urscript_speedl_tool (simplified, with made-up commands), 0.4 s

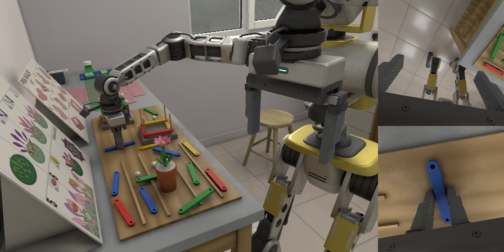R -267 445 816, 0 100 0, -45 0 89, 21. L 128 202 358, 0 100 0, -62 0 78, 110. Base. Camera 1355, -3 43 90, 100 7 0

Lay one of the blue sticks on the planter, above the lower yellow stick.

right: speedl(in_tool([0.001, 0.000, -0.005, 0.00, 0.00, -0.02]), a=5)
right: rq_move(229)
left: speedl(in_tool([0.000, 0.000, 0.000, 0.00, 0.00, 0.00]), a=5)
left: rq_move(0)
set_base([0.000, 0.000, 0.000])
